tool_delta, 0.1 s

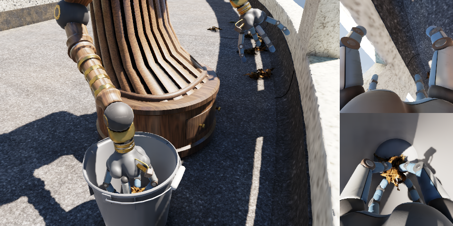R -114 683 615, 10 99 -10, -99 10 5, 62, tips 0 -31 179, 23 0 178, 0 50 178, -51 0 178. L 437 392 1244, 56 81 -18, -83 55 -7, 195, tips 0 110 179, 110 0 179, 0 -110 179, -110 0 179. Camera 797, 0 52 85, 100 0 0

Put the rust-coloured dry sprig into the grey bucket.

R500500500500500500534t500475501i537500500m499509501r491501501
